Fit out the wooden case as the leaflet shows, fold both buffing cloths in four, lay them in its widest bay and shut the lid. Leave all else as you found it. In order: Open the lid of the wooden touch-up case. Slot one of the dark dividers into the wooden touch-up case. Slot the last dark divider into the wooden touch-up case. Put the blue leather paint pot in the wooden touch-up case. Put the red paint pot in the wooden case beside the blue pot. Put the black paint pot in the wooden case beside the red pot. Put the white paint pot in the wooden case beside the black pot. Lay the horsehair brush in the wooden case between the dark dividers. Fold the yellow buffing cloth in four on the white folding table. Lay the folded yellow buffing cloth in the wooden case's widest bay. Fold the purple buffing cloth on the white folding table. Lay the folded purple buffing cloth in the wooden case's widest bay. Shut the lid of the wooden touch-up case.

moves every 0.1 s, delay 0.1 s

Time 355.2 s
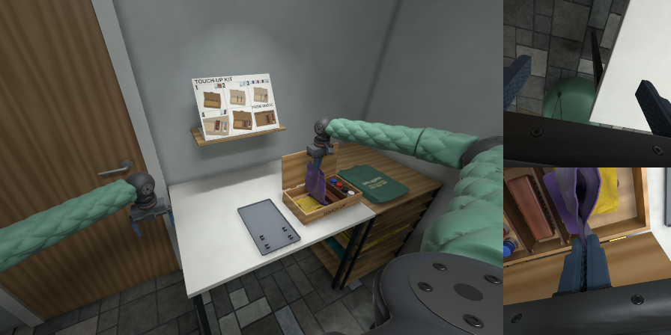C533 R578638454500600500408500461003e649562349 L408659380500600500591500542110e345594269 E465532

R488513493500499500500
R488513493
R487514492500499500500
R488514492500499500500
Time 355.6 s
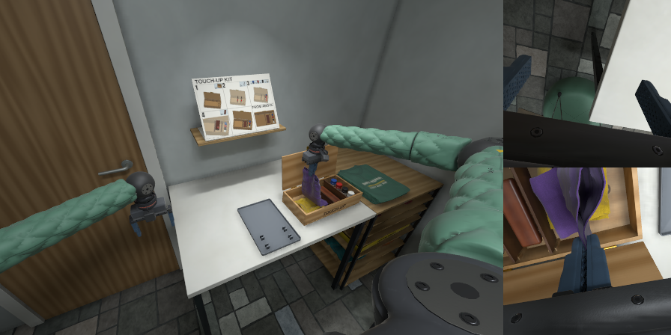C533 R572646451500600500409500459003e647564351 L408659380500600500591500542110e345594269 E465532

R488514493501499500500
R488513493501499501500
R489512493500498501500
R490509494
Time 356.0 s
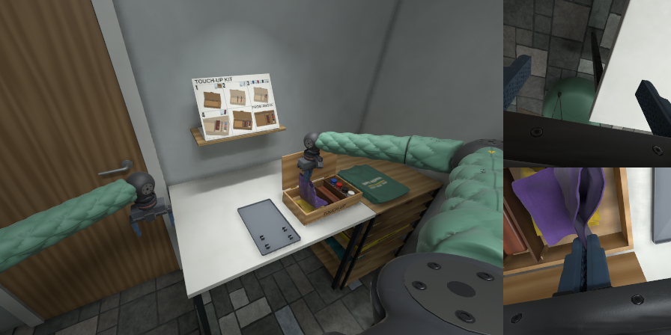C533 R568652449500600500410500457003e646566352 L408659380500600500591500542110e346594269 E465532

R492507495
R495504496
hold
R499498498
